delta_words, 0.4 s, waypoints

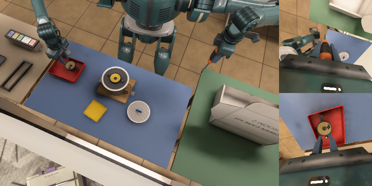R -352 811 518, 0 100 1, -37 1 -93, 22. L 359 617 430, 0 100 0, -32 1 -95, 29. Base. Camera 903, 5 92 38, 100 -5 0

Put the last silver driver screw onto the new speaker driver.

R left 19 down 23 away 8 tipaway 0 L right 0 ccw 1 close 29 B499500500
